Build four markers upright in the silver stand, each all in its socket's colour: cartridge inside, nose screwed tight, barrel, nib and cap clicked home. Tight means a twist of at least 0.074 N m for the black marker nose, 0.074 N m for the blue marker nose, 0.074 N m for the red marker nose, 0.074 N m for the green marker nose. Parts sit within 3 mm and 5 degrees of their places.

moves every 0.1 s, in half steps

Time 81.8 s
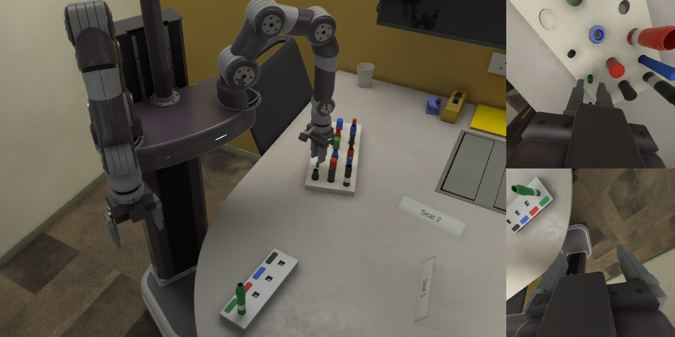C541 R431719445500600500416500446094e419606484 L555780585500600500554500416026e545654582

L498506501
L500514500
L500524500
L498530501
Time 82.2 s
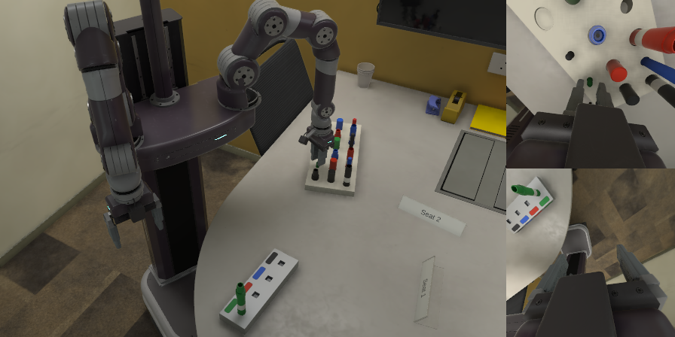C541 R431719445500600500416500446094e419606484 L555784585500600500554500416026e546657583

L498526501
L497516499
L497506499
hold
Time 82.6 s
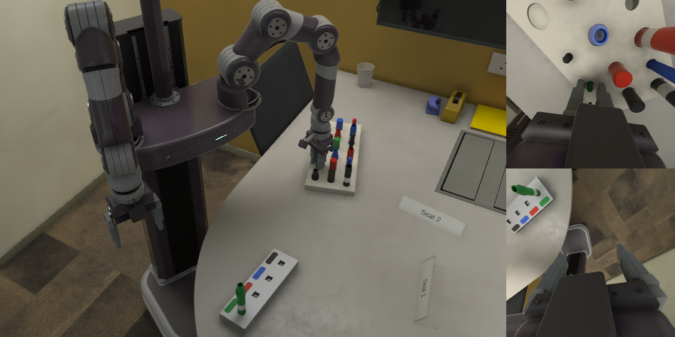C541 R431719445500600500416500446094e419606484 L555787585500600500554500416026e547661583

hold
L500498500500500500474
hold
hold
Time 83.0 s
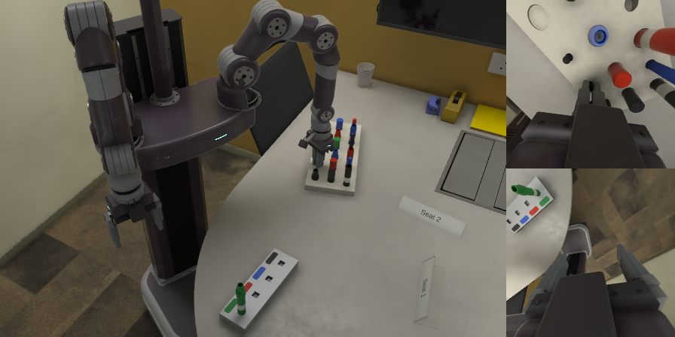C541 R431719445500600500416500446094e419606484 L555787585500600500554500416008e547661583

hold
hold
hold
L497488499500506500500
L499476498500510500500
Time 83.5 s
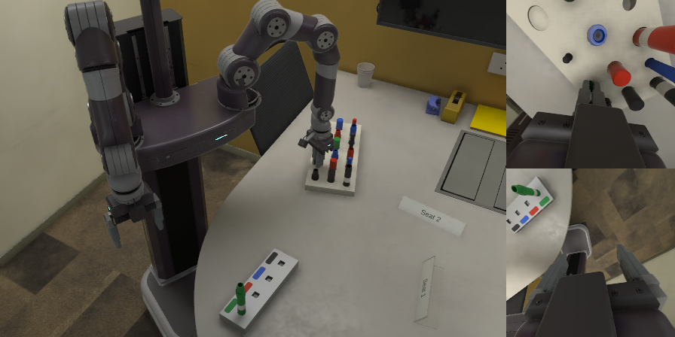C541 R431719445500600500416500446094e419606484 L555786585500600500552500414007e547660583

L500458493500516500500
Re500502500 L507444481500522500500e506446484
Re500502500 L518438454500524500500e520440462
Re500502500 L527444426500524500500e531444438
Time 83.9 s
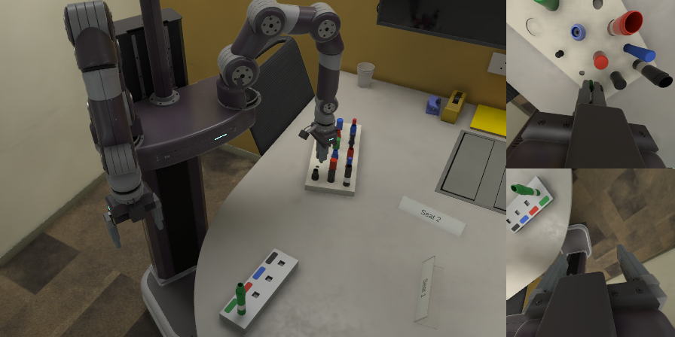C541 R431719445500600500416500446094e419606484 L558774579500600500538500408007e548650578

L531458407500524500500
L531474395500526500500
L527482390500526500500
L525484387500524500500
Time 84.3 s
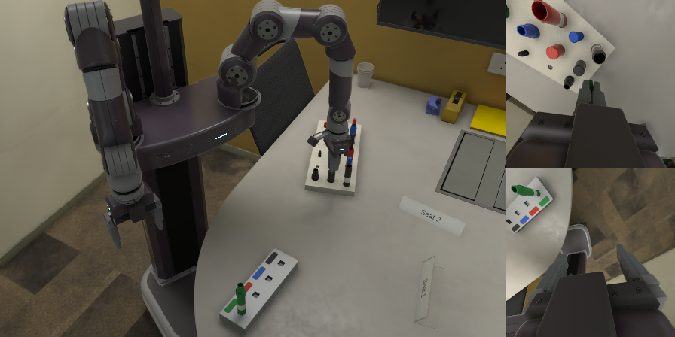C541 R432719445499600500416500446094e419606484 L564769557500600501521501402007e550644561

L521484385497524499500
L517484385497524499500
L511484384497526499500
L507484385498526501500
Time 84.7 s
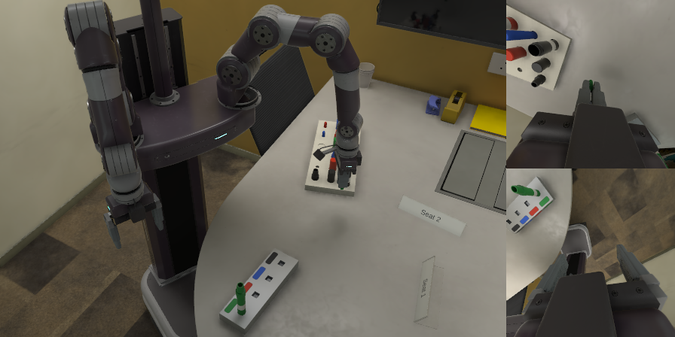C541 R431719445500600500416500446094e419606484 L568766534500600501503501400007e548642543

L499482385498524501500
L492482385497524499500
L486480386497524499500
L479480386498524501500
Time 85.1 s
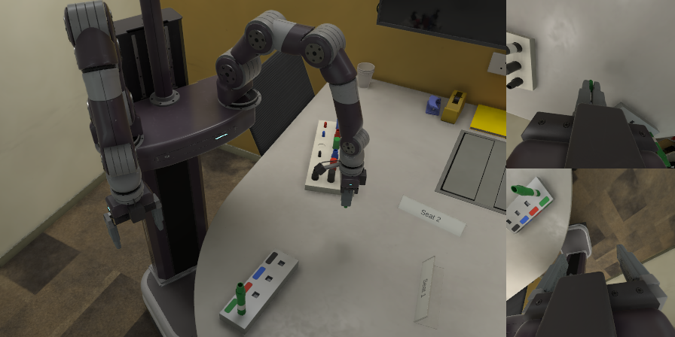C541 R431719445500600500416500446094e419606484 L566762510500600501485501401007e543642529

L470482388498524501500
L462482390498526501500
L453480394498526501500
L445480397497524499500
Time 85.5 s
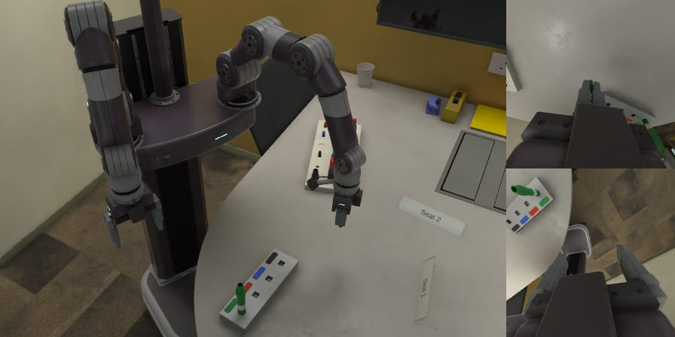C541 R431719445500600500416500446094e419606484 L558758488500600501468501405007e534642516

L440482403497524499500
L433482408498524501500
L426482412498524501500
L418482418498524501500
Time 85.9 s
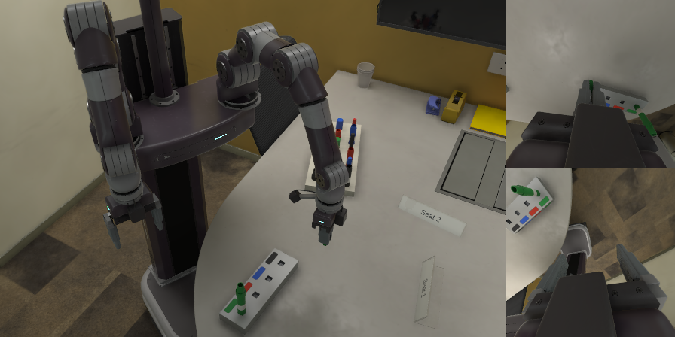C541 R431719445500600500416500446094e419606484 L544755469501600500452501412007e524643507

L414482423498526501500
L410482428501526502500
L407484433501524502500
L402486436498524501500
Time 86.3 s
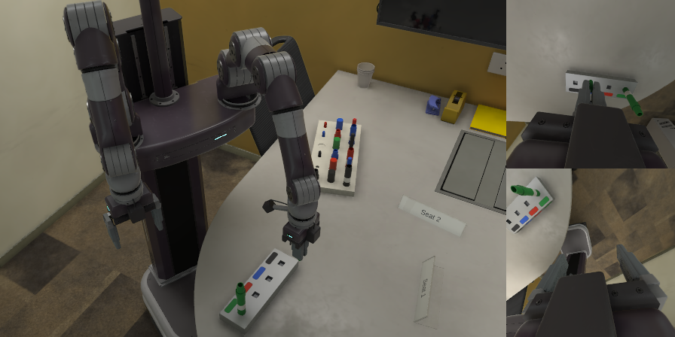C541 R431719444500600500416500446094e418606484 L525751454501600501437501422007e512644499

L399484440498524501500
L398486446498526501500
L398486448498526501500
L399490454499524503500
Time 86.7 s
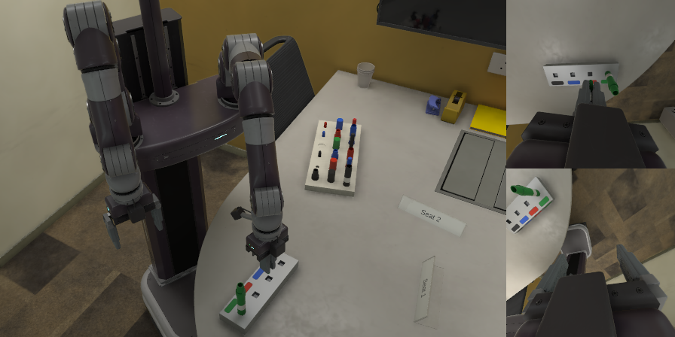C541 R431719444500600500416500446094e418606484 L504749442501600500424501435007e499646495

L409496462499524503500
L425504471498524501500
L449508481498520501500
L473512492500514500500
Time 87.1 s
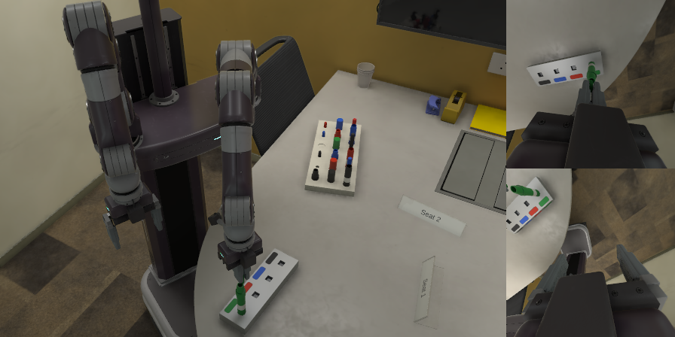C541 R431719444500600500416500446094e419606484 L491750436501600500415501448007e490650491

L490508499
hold
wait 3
L501498502
hold
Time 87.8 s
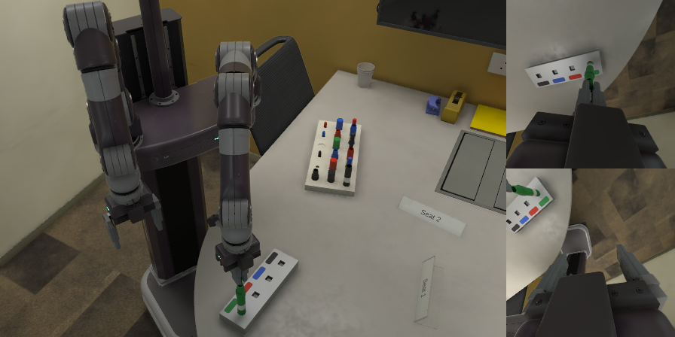C541 R431719444500600500416500446094e418606484 L490751436501600500414501449007e489651491

hold
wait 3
L501496504
hold
L502498503
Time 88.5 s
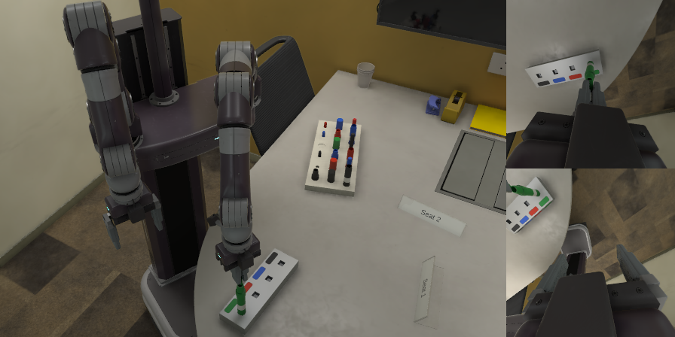C541 R431719444500600500416500446094e418606484 L490750436501600500414501449007e489651491

hold
hold
L501498504
L500502507
L498506508
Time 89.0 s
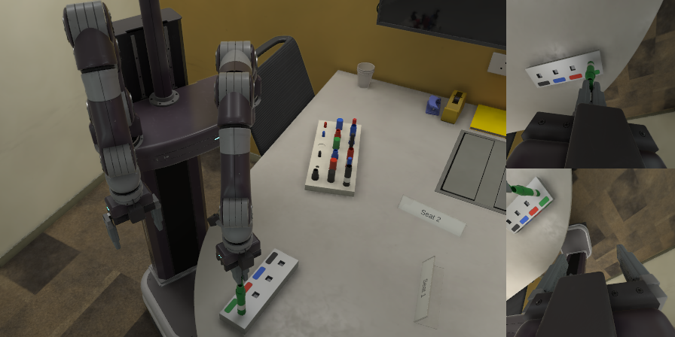C541 R431719444500600500416500446094e418606484 L490751437501600500414501449007e489651491

L498508508
L500508507
L501510504
L501510504
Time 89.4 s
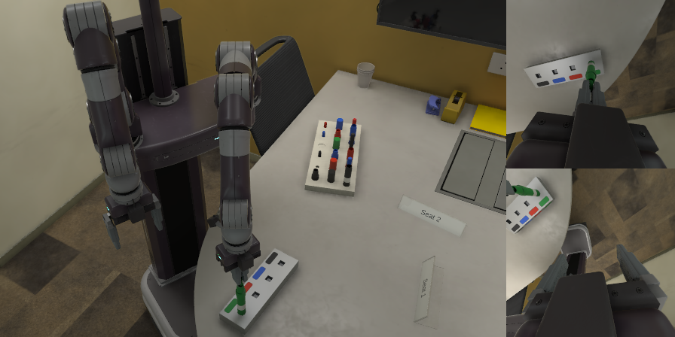C541 R431719444500600500416500446094e418606484 L490753438501600501414501449007e489652491

L499510503
L501510502498502501500
L501510502
L501510504500500500500
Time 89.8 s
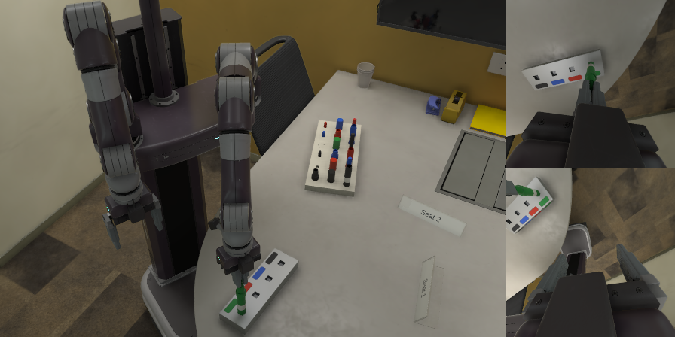C541 R431719444500600500416500446094e418606484 L490756438500600500414500450007e489654490

L501510504
L499508503
hold
L501498504
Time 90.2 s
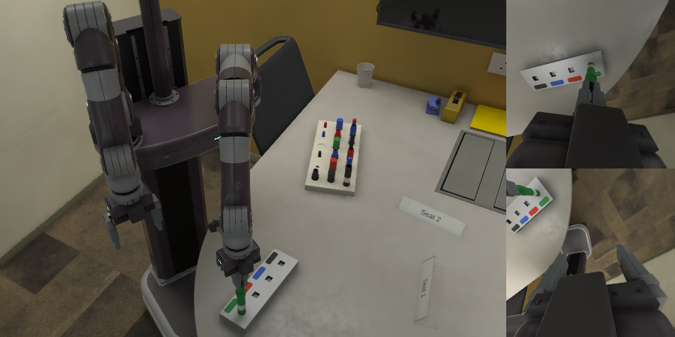C541 R431719444500600500416500446094e418606484 L490757438501600500414501449007e489655490

L502498503
hold
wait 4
L499504503
L499510503
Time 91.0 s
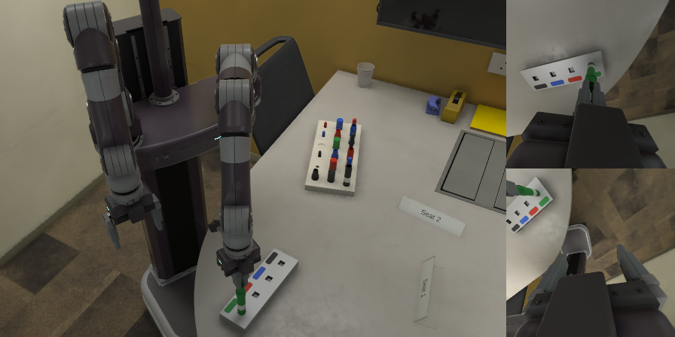C541 R431719444500600500416500446094e418606484 L490757438500600500414501449007e489655490

L499514503
L501518504
L502522506
L502524506
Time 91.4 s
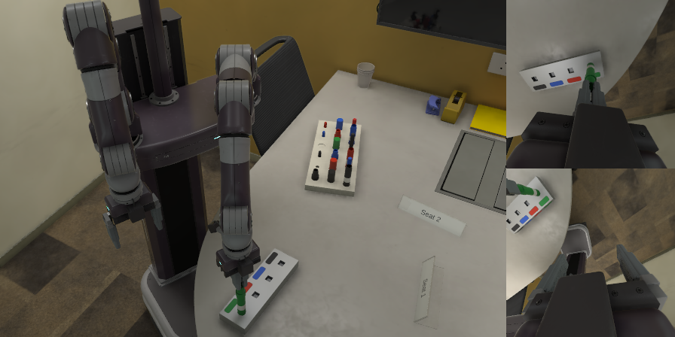C541 R431719445500600500416500446094e419606484 L490758437501600500414500449007e489656490

hold
hold
L502512506
L502500506
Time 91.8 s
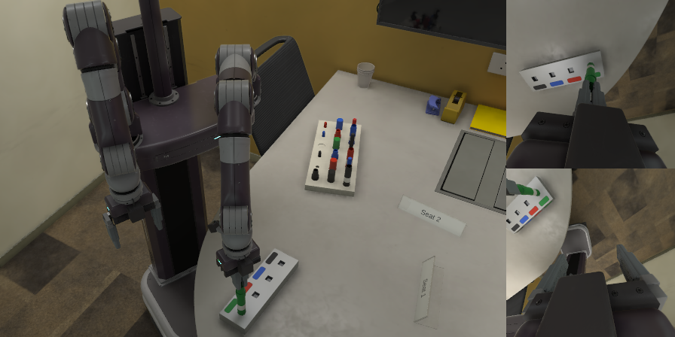C541 R431719445500600500416500446094e419606484 L490758437501600500414500449007e489656490

L502498503
L502498503500500500519
L501498504
hold
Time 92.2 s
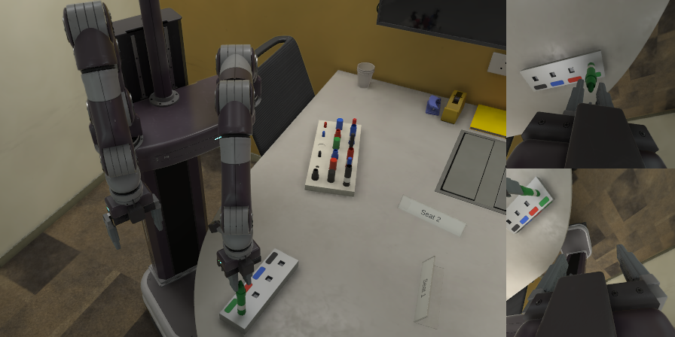C541 R431719444500600500416500446094e418606484 L490758438500600500414501449026e489655490

hold
L499496503500500500516
L501488502500498500500
L502476503500494500500
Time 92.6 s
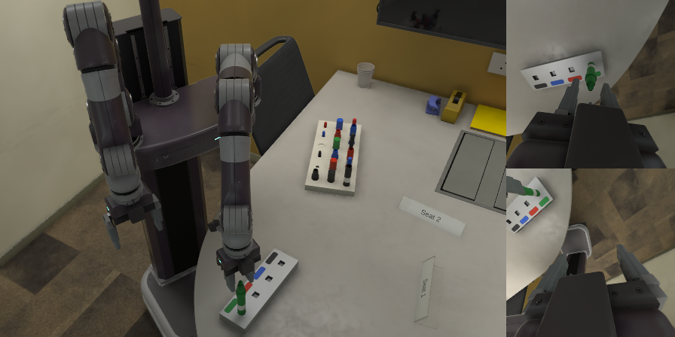C541 R431719444500600500416500446094e418606484 L490756438501600500414501448042e489654490

L515460512500490500500
L530452523500486500500
L556462544500484500500
L580482562500486500500
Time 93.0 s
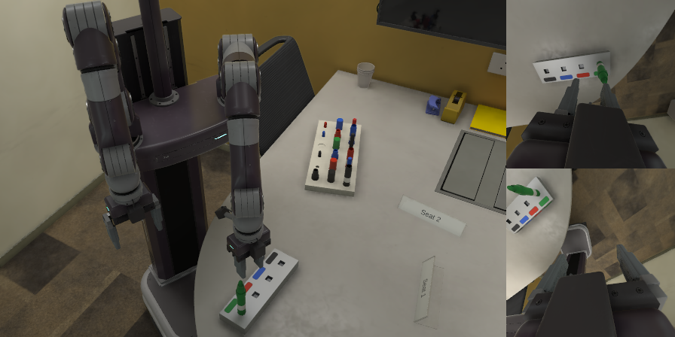C541 R431719444500600500416500446094e419606484 L498748444500600500420500440042e493645494

L590498572500486500500
L590506577500484500500
L588510581502484499500
L586510582502486499500
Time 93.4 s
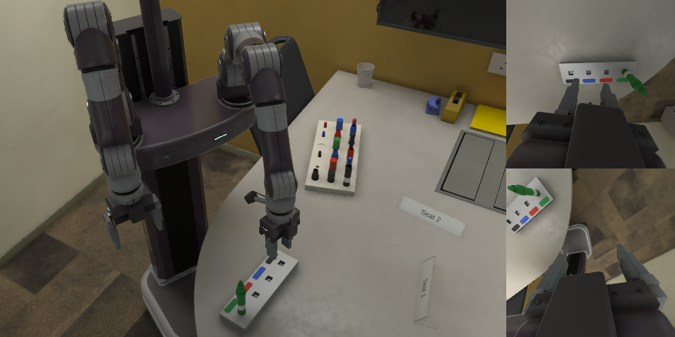C541 R431719444500600500416500446094e418606484 L517750459500600500427500432042e504639501

L583510584500486500500
L581510585500486500500
L579512589502486499500
L576512591502484499500
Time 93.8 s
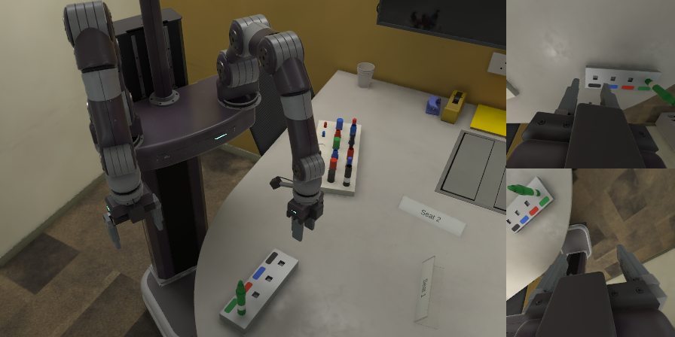C541 R431719445500600500416500446094e418606484 L534752477500600500434500425042e516636508

L573510593502484499500
L569510596502486499500
L567512600502486499500
L564510602501484497500
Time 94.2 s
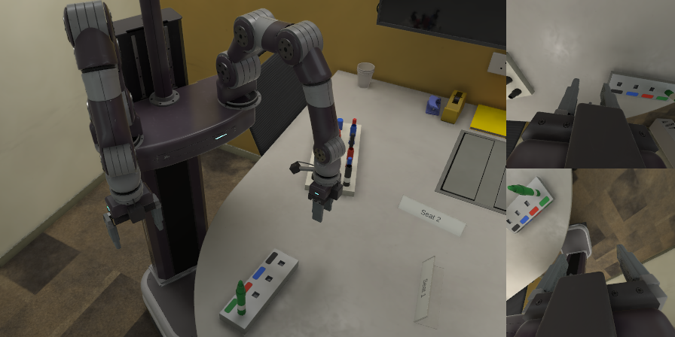C541 R431719445500600500416500446094e418606484 L548755497499600500443499418042e527635518

L560510604502484499500
L556510605502486499500
L553512607502486499500
L548512607502486499500
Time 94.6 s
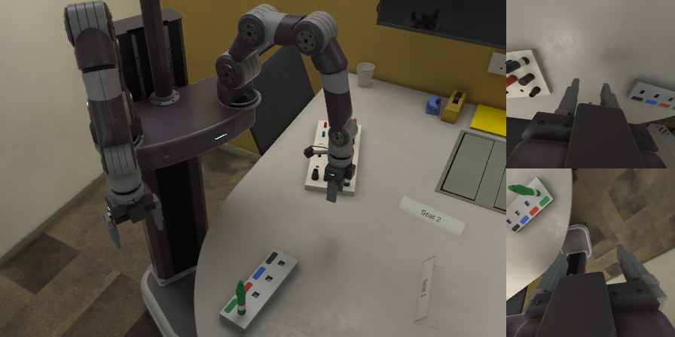C541 R431719445500600500416500446094e418606484 L559757518499600500452499412042e537635531

L547510609502486499500
L542510612502484499500
L535510614502484499500
L533510613502484499500
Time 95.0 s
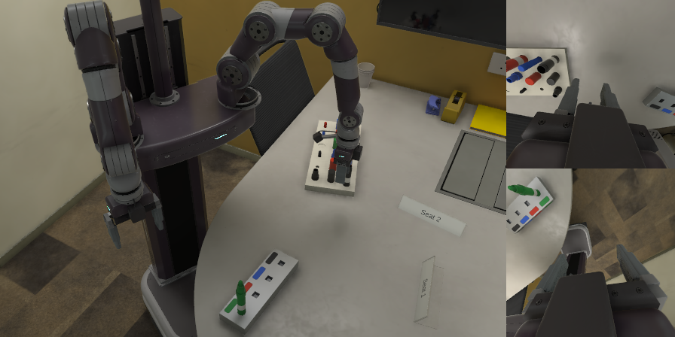C541 R431719445500600500416500446094e419606484 L568759541499600499462499407042e545636546

L529510615502486499500
L526512617503486498500
L522510618503486498500
L519510618502484499500
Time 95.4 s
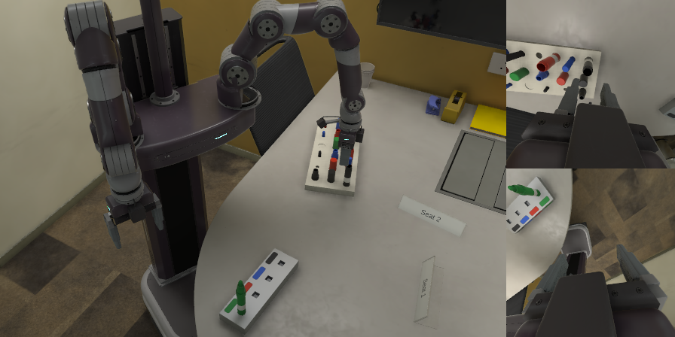C541 R431719445500600500416500446094e419606484 L574762565500600499472499404042e550639563

L514510618502484499500
L510510619503486501500
L507508618503486501500
L504510618502484499500
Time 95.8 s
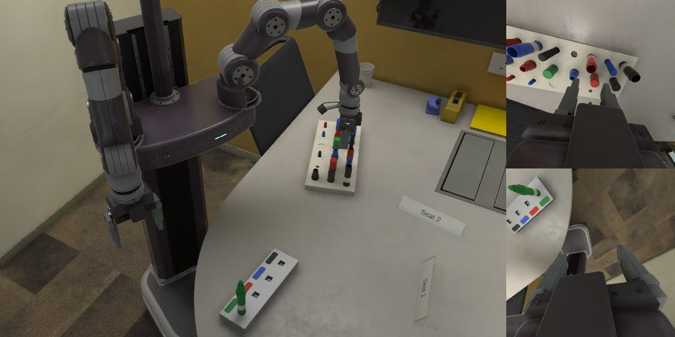C541 R431719445500600500416500446094e419606484 L576764589499600499483499402042e551642580

L500514618502484499500
L497520613503486501500
L497532592503486501500
L497542567502486499500
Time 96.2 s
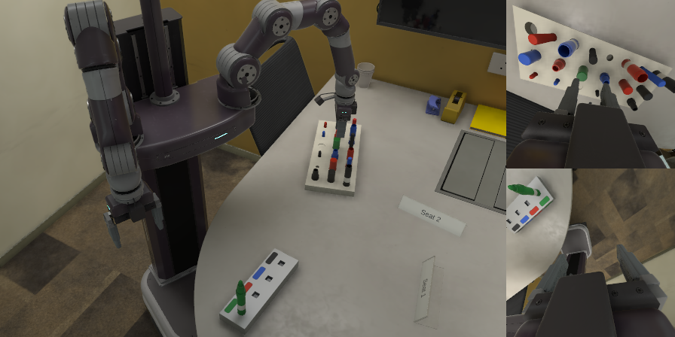C541 R431719445500600500416500446094e419606484 L576770609499600499493499400042e549648595

L497538538502488499500
L497528517503492498500
L498514504503496498500
hold
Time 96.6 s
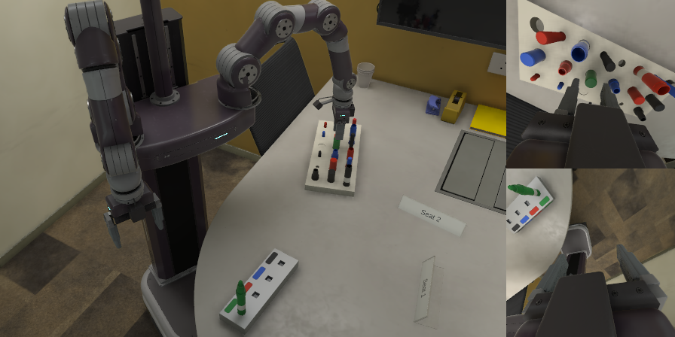C541 R431719445500600500416500446094e419606484 L576775613500600500498500400042e550654599

hold
hold
hold
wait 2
L498498497
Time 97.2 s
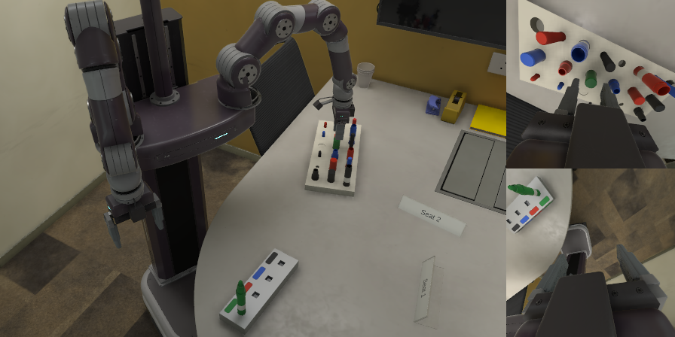C541 R431719445500600500416500446094e419606484 L576775613500600500498500400042e550654599

hold
hold
hold
L494506499
L493516497498500501500
